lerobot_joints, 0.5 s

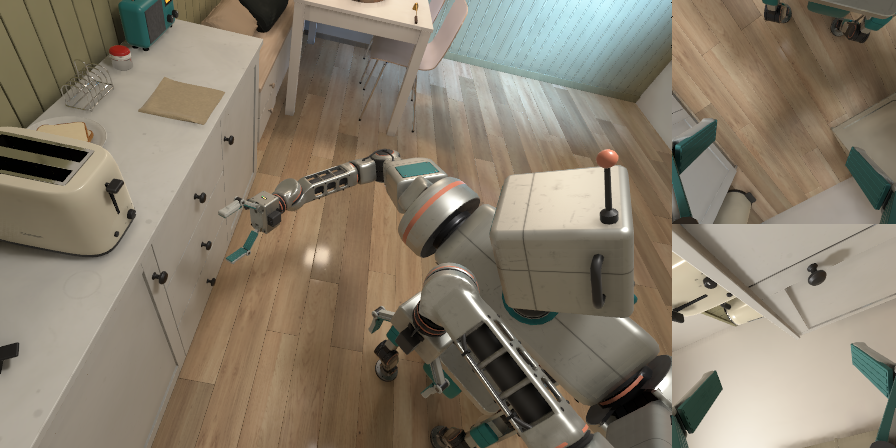R joints -6 49 46 114 -12 28 -16, 613 -576 760, 96 27 9, 3 23 -97, 144. L joints 165 0 -86 99 -98 109 -114, 489 -79 835, 0 0 -100, 0 100 0, 144. Torso joints 18. Camera 878 -5 1572, -51 -43 -75, -77 61 17
{"right_j1.pos": -6.2, "right_j2.pos": 49.2, "right_j3.pos": 46.0, "right_j4.pos": 114.3, "right_j5.pos": -12.4, "right_j6.pos": 28.0, "right_j7.pos": -16.2, "right_grip.pos": 100, "left_j1.pos": 164.8, "left_j2.pos": -0.2, "left_j3.pos": -85.6, "left_j4.pos": 99.3, "left_j5.pos": -97.6, "left_j6.pos": 108.8, "left_j7.pos": -114.5, "left_grip.pos": 100, "t1.pos": 18.0}

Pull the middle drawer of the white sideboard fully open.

{"right_j1.pos": -11.4, "right_j2.pos": 46.6, "right_j3.pos": 48.0, "right_j4.pos": 116.0, "right_j5.pos": 17.6, "right_j6.pos": -9.5, "right_j7.pos": 17.7, "right_grip.pos": 100, "left_j1.pos": 164.8, "left_j2.pos": -0.2, "left_j3.pos": -85.7, "left_j4.pos": 99.3, "left_j5.pos": -97.6, "left_j6.pos": 108.8, "left_j7.pos": -114.5, "left_grip.pos": 100, "t1.pos": 18.1}
